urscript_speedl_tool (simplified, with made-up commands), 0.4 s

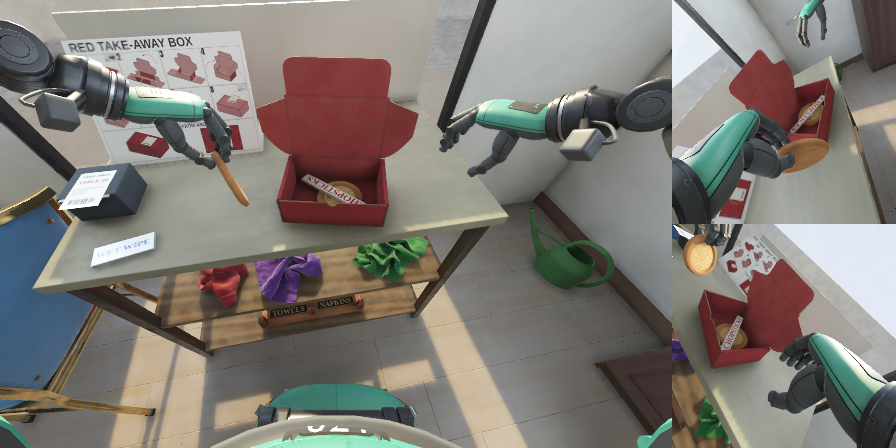R 228 284 376, -19 95 24, -63 -31 71, 50, tips 15 14 124, 21 79 125, 4 79 125, -12 80 122, -28 82 109. L -210 272 359, 17 98 9, -82 19 -55, 10, tips 15 -34 125, 21 -59 125, 4 -59 125, -13 -59 122, -27 -62 109. Base. Head 0 45. Camera 1287, 0 79 62, 100 0 0

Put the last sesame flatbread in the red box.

right: speedl(in_tool([0.000, 0.000, 0.000, 0.00, 0.00, 0.00]), a=5)
right: rq_move(121)
right: set_thumb([0.000, 0.000, 0.000])
right: set_index([0.000, 0.000, 0.000])
right: set_middle([0.000, 0.000, 0.000])
right: set_ring([0.000, 0.000, 0.000])
right: set_little([0.000, 0.000, 0.000])
left: speedl(in_tool([0.024, -0.241, 0.053, -0.05, 0.10, 0.48]), a=5)
left: rq_move(232)
left: set_thumb([0.000, 0.000, 0.000])
left: set_index([0.000, 0.000, 0.000])
left: set_middle([0.000, 0.000, 0.000])
left: set_ring([0.000, 0.000, 0.000])
left: set_little([0.000, 0.000, 0.000])
set_base([0.000, 0.000, 0.000])
set_head([0.00, 0.00])
